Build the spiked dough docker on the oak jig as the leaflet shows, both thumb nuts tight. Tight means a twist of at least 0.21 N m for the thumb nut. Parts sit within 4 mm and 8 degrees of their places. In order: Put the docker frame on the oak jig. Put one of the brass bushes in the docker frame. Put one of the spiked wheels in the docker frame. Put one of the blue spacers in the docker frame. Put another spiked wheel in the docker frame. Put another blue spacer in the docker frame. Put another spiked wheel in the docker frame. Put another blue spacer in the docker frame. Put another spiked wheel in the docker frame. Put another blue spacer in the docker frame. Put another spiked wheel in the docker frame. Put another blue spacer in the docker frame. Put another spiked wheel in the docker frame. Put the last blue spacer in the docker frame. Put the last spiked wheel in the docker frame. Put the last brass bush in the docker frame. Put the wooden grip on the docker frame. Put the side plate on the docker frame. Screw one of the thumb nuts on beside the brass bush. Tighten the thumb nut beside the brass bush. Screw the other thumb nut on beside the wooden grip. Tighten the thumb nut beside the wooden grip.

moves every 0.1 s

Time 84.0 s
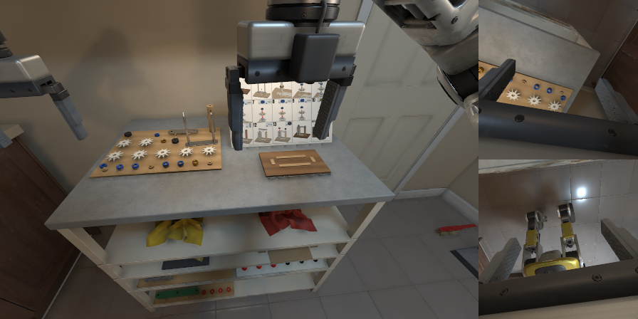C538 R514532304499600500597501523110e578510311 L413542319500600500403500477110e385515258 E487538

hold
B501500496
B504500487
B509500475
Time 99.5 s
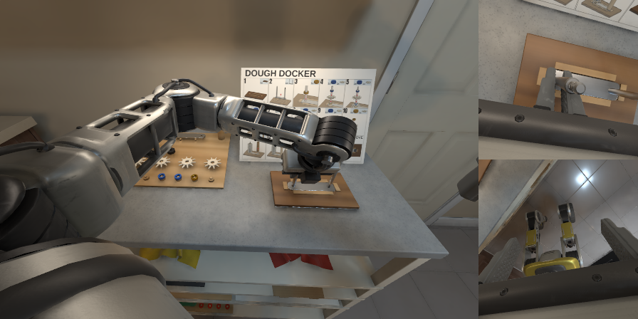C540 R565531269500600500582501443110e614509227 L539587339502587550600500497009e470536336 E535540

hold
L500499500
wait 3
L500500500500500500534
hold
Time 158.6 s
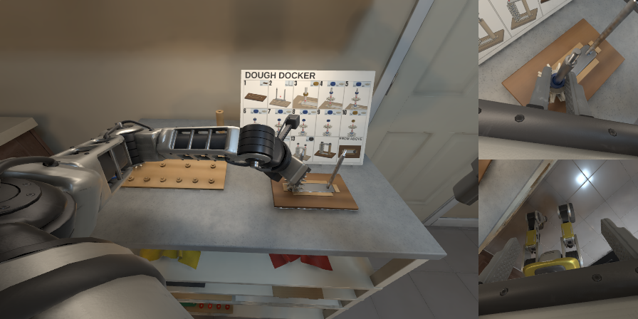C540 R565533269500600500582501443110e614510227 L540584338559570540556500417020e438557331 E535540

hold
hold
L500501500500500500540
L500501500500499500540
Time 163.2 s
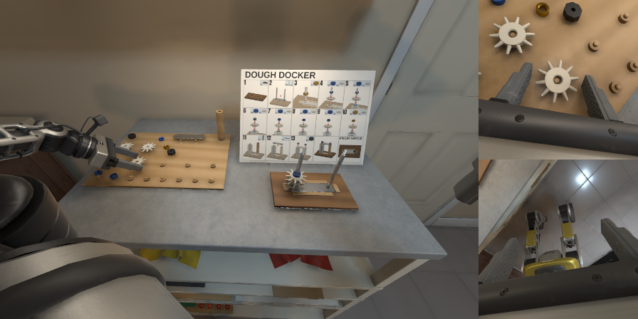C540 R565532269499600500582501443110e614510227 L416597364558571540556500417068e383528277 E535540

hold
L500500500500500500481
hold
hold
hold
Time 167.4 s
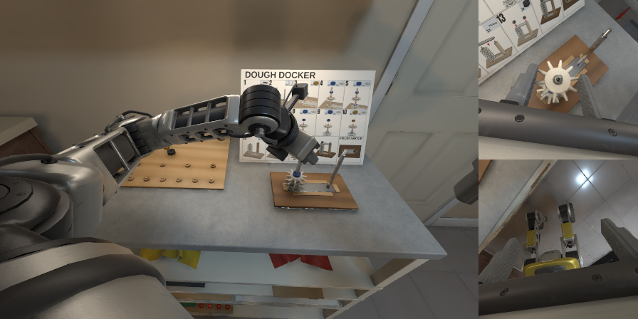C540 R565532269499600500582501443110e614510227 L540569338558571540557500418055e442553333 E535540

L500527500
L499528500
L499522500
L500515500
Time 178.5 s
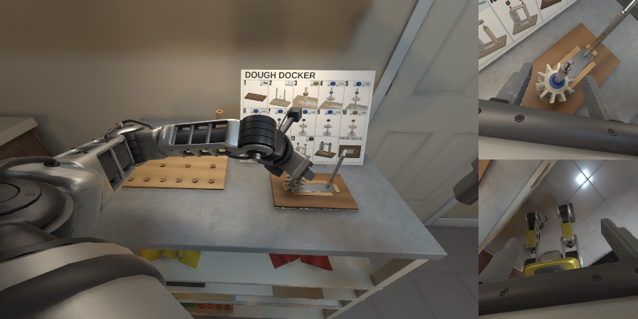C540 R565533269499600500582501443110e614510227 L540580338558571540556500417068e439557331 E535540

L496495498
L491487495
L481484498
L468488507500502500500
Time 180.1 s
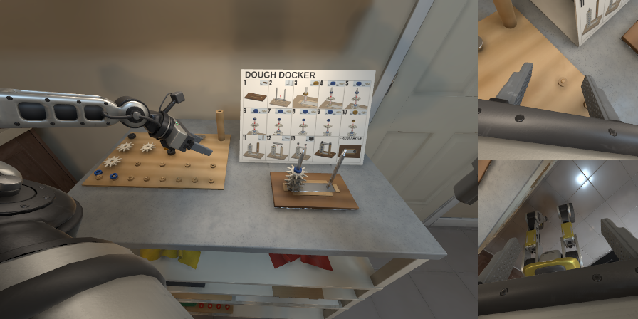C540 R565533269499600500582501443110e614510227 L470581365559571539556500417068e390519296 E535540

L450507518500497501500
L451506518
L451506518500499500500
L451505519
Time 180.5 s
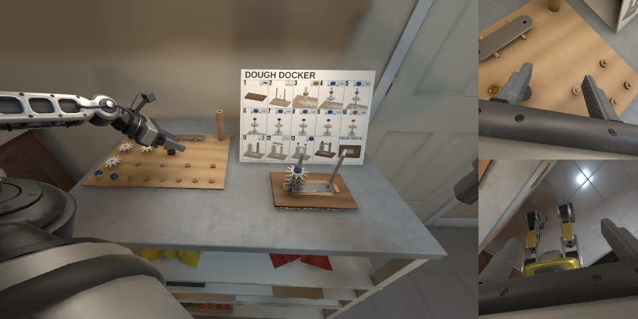C540 R565532269499600500582501443110e614510227 L451584372558571541558500419068e388519290 E535540

L452505519
L452505519
L453505519500501501500
L455505518
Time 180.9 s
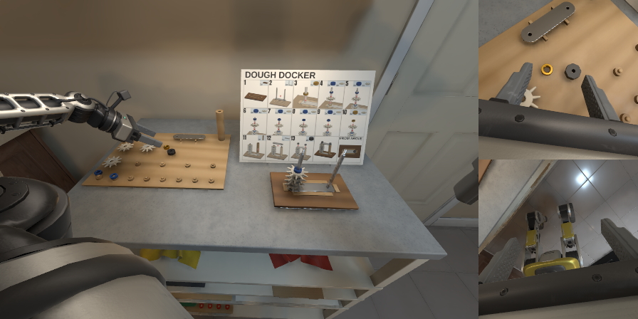C540 R565532269499600500582501443110e614510227 L427586382558571540557500418068e388523291 E535540

L463507515500501500500
L474509510
L485508506
L494504503
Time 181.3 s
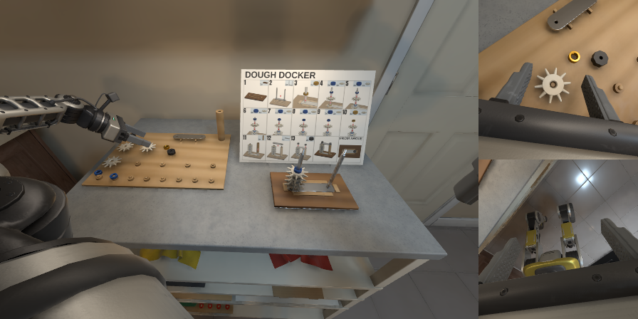C540 R565533269499600500582501443110e614510227 L417589386559571540557500417068e389527295 E535540

hold
hold
L500509500
L500517500
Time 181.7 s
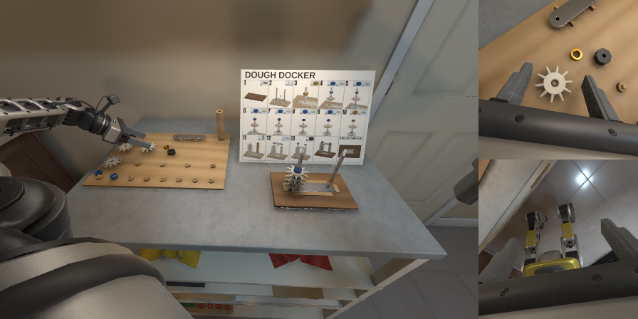C540 R565533269499600500582501443110e614510227 L416592386558571540557500418068e390527296 E535540

L500519501
L500515500
L500509500
hold
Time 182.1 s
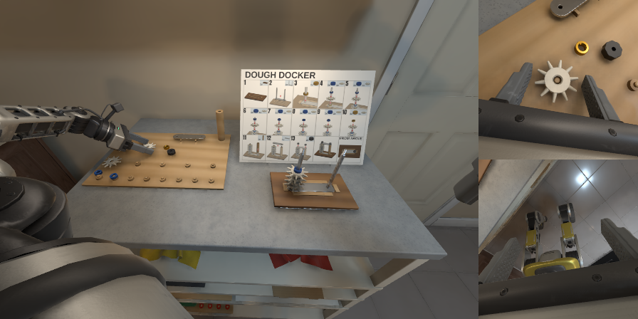C540 R565533269499600500582501443110e614510227 L416597386558571540557500418068e391529298 E535540

hold
hold
L500499500500500500481
hold
hold
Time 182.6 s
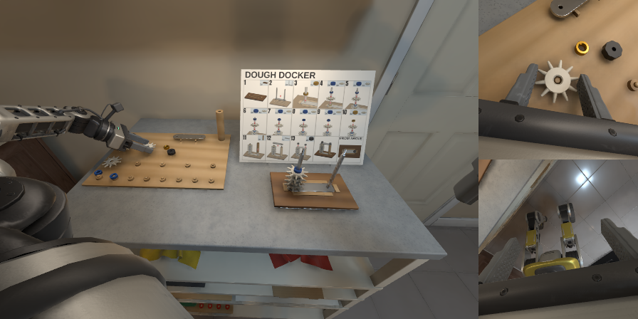C540 R565533269499600500582501443110e614510227 L416597386558571540557500418055e391529299 E535540

hold
L500495499
L501485499500500500493
L509480497500500500504
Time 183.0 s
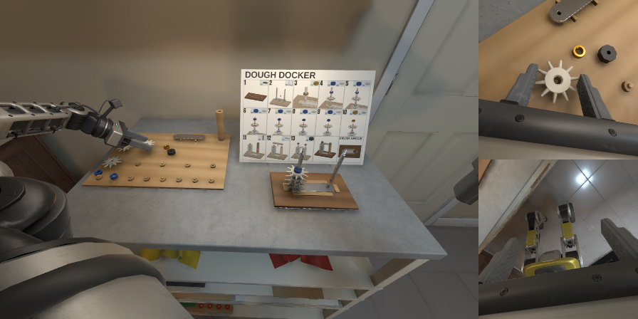C540 R565533269500600500582501443110e614510227 L417593386558571540557500418055e390528297 E535540

L521480492e493496486
L533482487
L542484484
L546487482500501500500
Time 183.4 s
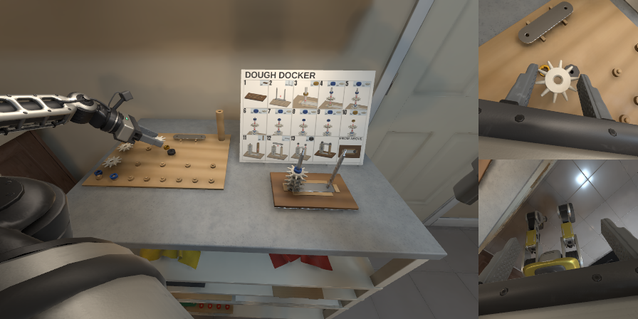C540 R565533269500600500582501443110e614510227 L433586380558571540557500418055e388524291 E535540

L547487482
L547487481
L547487481
L547487482
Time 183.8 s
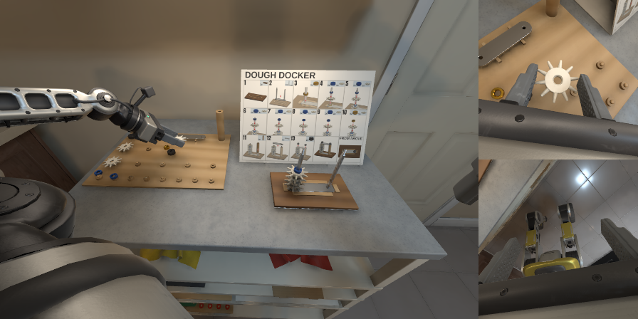C540 R565533269500600500582501443110e614510227 L454580371558571540556500417055e388519289 E535540

L547488482
L548488482e505498511
L548487481e506503514
L547487482e507507517
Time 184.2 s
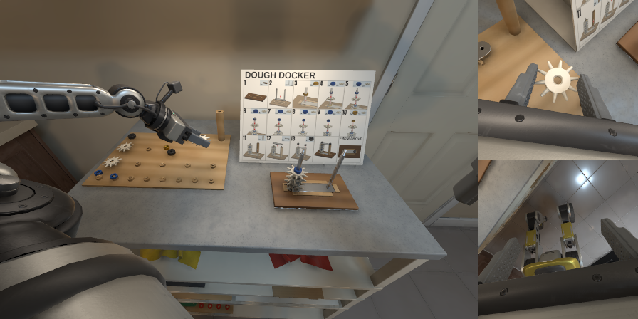C540 R565533269500600500582501443110e614510227 L475574363558571540556500417055e390518294 E535540

L547488482e509516522
L547488482
L547487482
L546487482
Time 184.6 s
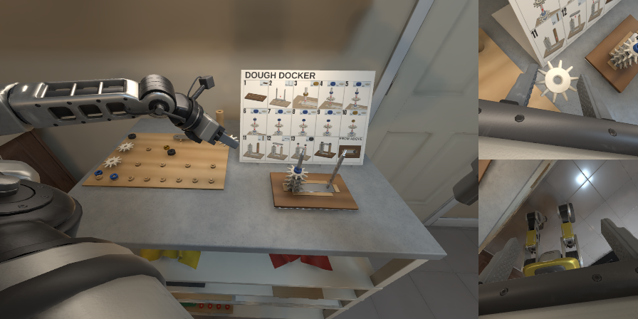C540 R565533269500600500582501443110e614510227 L496569355558571540556500417055e395527306 E535540

L547486483
L547487482
L547488482
L547488482
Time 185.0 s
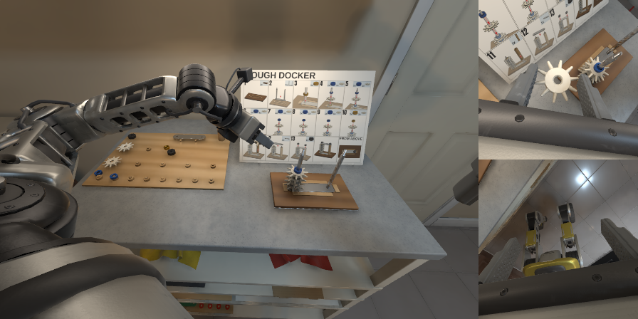C540 R565533269500600500582500443110e614510227 L517563347559571540556500417055e413543322 E535540

L547487481
L545489482
L542493483
L533500487
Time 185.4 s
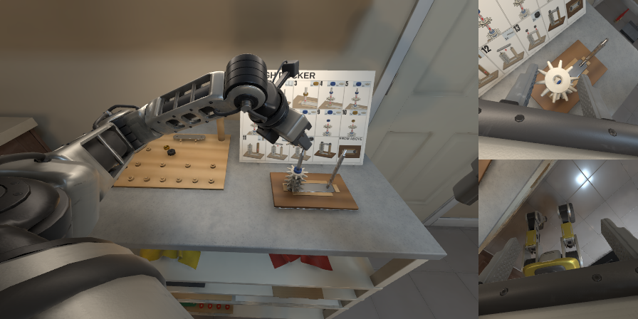C540 R565533269500600500582501443110e614510227 L537559340558571540556500417055e438550333 E535540

L520507492
L509509496e507502501
hold
L500501500
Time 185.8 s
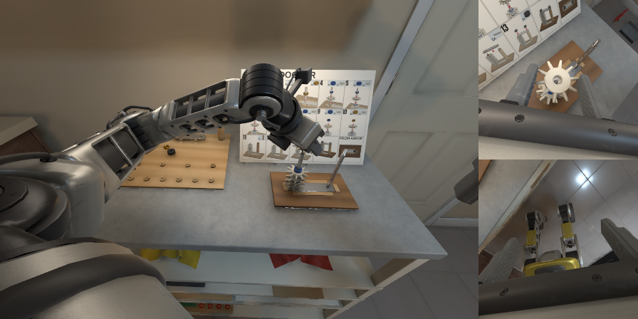C540 R565532269499600500582501443110e614510227 L540561338558571540556500417055e444551334 E535540

hold
hold
L500507500
L500514501
L500516500
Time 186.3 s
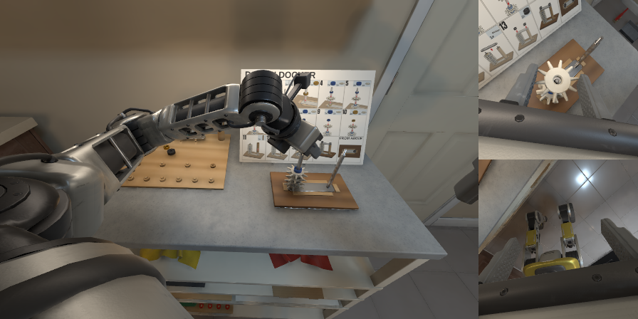C540 R565532269499600500582501443110e614510227 L540564339559571540556500417055e443552333 E535540

L500518500
L500524500
L500528500
L500524500
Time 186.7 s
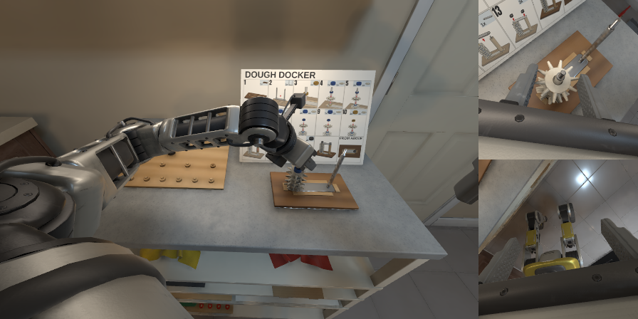C540 R565532269499600500582501443110e614510227 L540574339558571540556500417055e441557331 E535540

L500517500
L500509500
hold
hold
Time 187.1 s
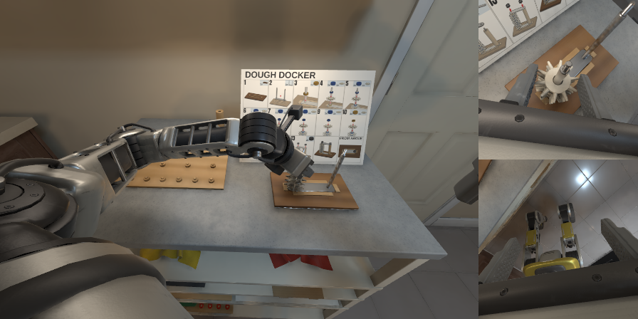C540 R565532269500600500582501443110e614510227 L540579339559570540556500417055e440559330 E535540

L499502500500500501514
L499502500500500501513
L500501500
hold
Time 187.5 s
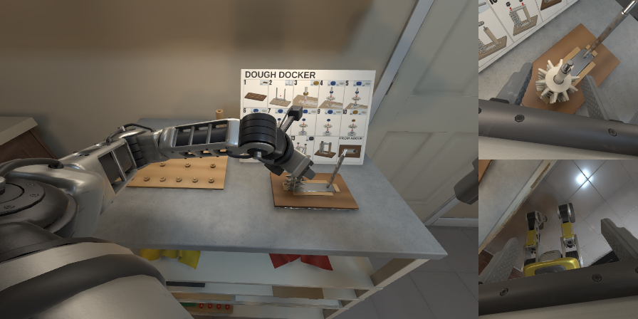C540 R565532269499600500582501443110e614510227 L540579339558571540556500417068e440559330 E535540

L499498499
L493490496
L485481494500501500500
L473479498500506500500
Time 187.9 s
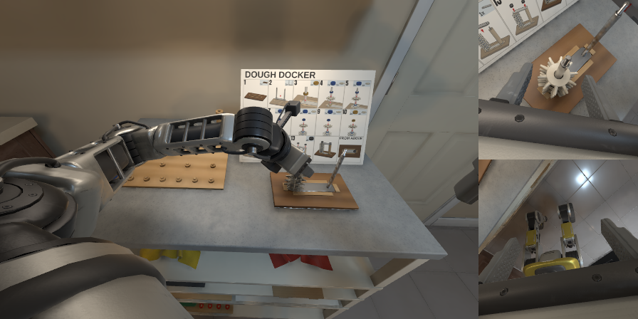C540 R565532269499600500582501443110e614510227 L537575337559571539556500417068e437556330 E535540

L461483503500511500500
L453491509499514500500
L451497513499514500500
L450501513500511500500
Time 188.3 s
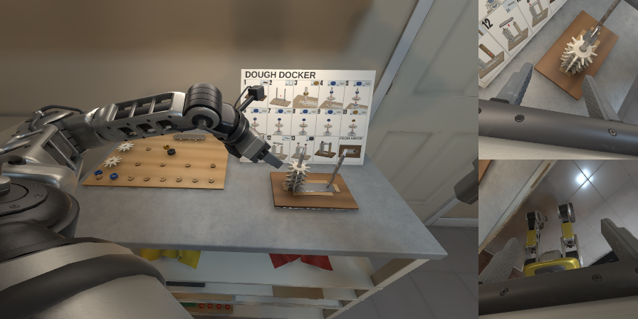C540 R565532269499600500582501443110e614510227 L517570340565571527539500408068e411543321 E535540

L449504512500507500500
L448507511
L447509510500500500500
L447511508500496500500e478460457
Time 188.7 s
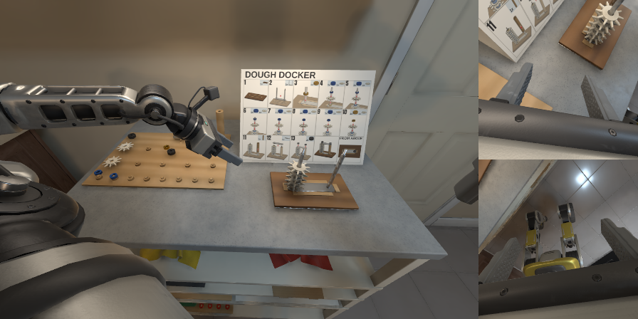C540 R565532269499600500582501443110e614510227 L497572344567571523533500406068e393522302 E535540

L447513507500493500500
L448513506500492500500
L447513505500492500500
L447512504500493500500
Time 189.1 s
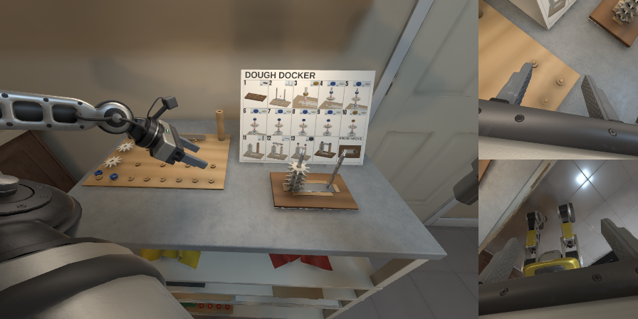C540 R565533269499600500582501443110e614510227 L470579348564570531545500411068e387512284 E535540

L447511503500494501500
L446509502500495501500
L446508501500495501500
L446507501500496500500
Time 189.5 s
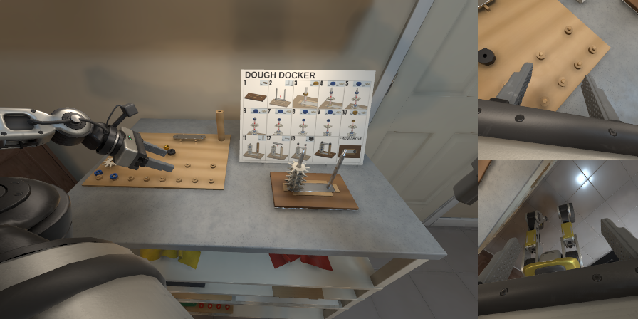C540 R565533269499600500582501443110e614510227 L446583348560571537553500415068e384515269 E535540

L446506501500497500500e496518476
L446504500500498501500
L447504499500498501500
L449504499
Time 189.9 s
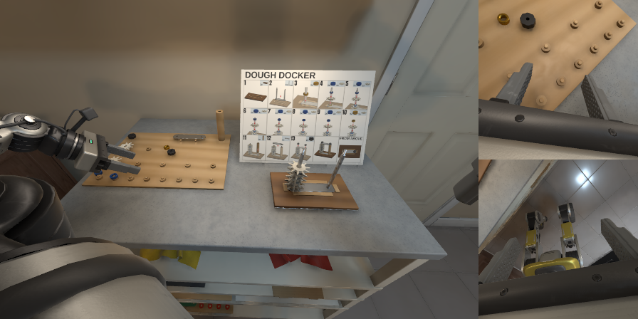C540 R565533269499600500582501443110e614510227 L422585348559571540556500417068e382522259 E535540

L453505500500499500500
L464507500
L477509500
L489506500500499501500
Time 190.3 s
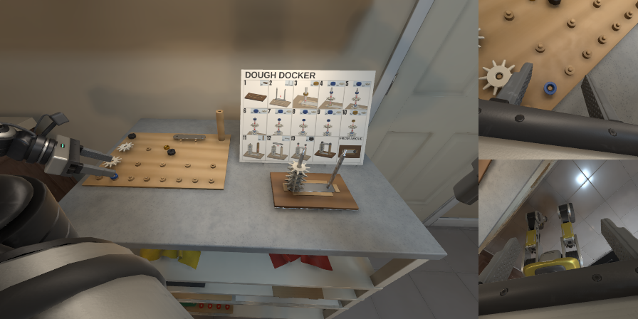C540 R565533269499600500582501443110e614510227 L406588348559570540556500417068e382526258 E535540

hold
L500500500
hold
L500501500499500500463
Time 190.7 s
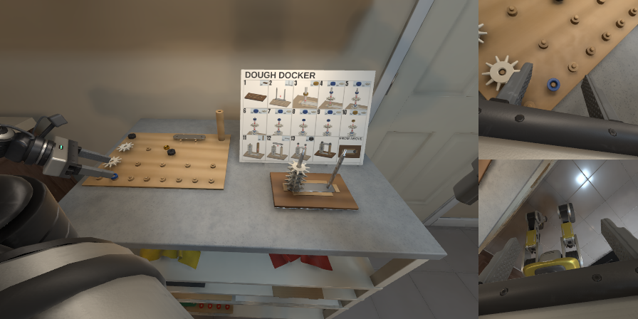C540 R565533269499600500582501443110e614510227 L405588348558571541557500418068e382526258 E535540

L500509500
L500517501500500500500
L500518501
L500515501
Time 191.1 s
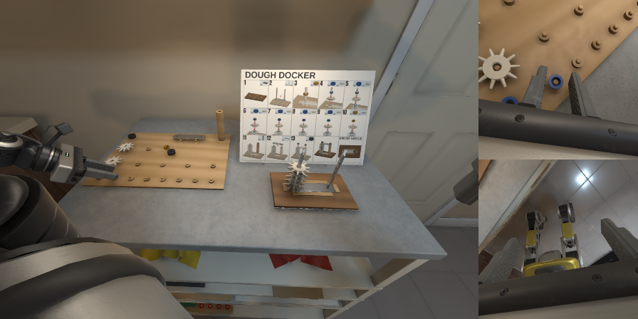C540 R565533269499600500582501443110e614510227 L405595348558571540557500418031e382528260 E535540

L500508500
hold
hold
L500500500
L500500500500500500481
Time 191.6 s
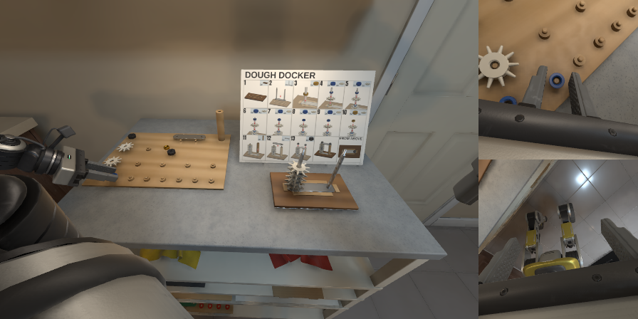C540 R565533269499600500582501443110e614510227 L405596348558571540557500418031e382529260 E535540

hold
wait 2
L500499500
L501490500
L505481500500501500500
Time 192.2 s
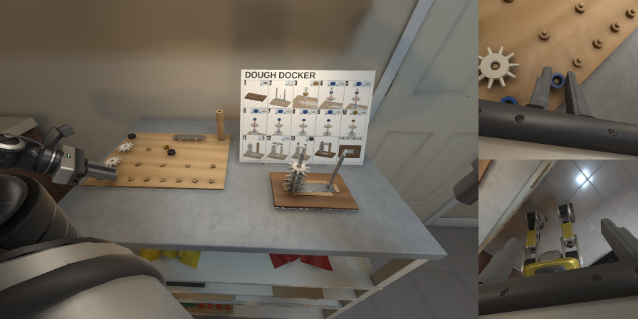C540 R565533269500600500582501443110e614510227 L405594348558571540557500418020e382528260 E535540

L517480500500505500500
L531482501500509500500
L543484501500511500500e500497509
L549485500500512500500e500498512
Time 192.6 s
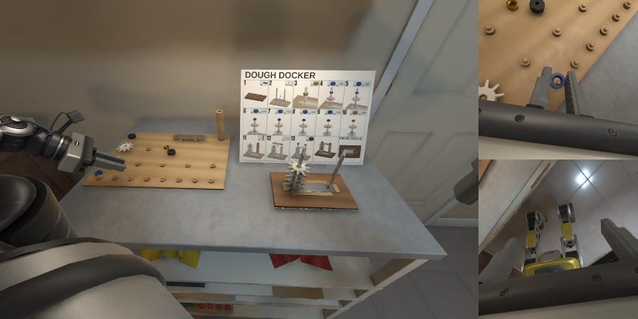C540 R565533269500600500582501443110e614510227 L418586348562571533547500412020e382525261 E535540

L552485500500512499500
L552486500500511499500
L552486499500509500500
L552486498500507500500
